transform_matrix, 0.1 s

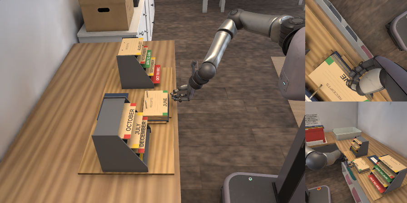R 510 -156 834, 95 5 -30, -29 -8 -95, 6, tips 14 30 104, 19 49 105, 5 48 104, -9 32 49. Base. Camera 433 758 1561, 15 -76 -64, -99 -14 -6
matrix: 0.067 -0.292 0.954 0.510 -0.996 -0.077 0.046 -0.156 0.060 -0.953 -0.296 0.834; gripper: 0.006; thumb: 0.014 0.030 0.104; index: 0.019 0.049 0.105; middle: 0.005 0.048 0.104; ring: -0.009 0.032 0.049
base: 0.000 0.000 0.000

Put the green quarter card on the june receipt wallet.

matrix: -0.046 -0.339 0.940 0.519 -0.999 0.011 -0.045 -0.216 0.005 -0.941 -0.339 0.847; gripper: 0.010; thumb: 0.013 0.028 0.104; index: 0.019 0.050 0.105; middle: 0.005 0.050 0.105; ring: -0.009 0.033 0.052
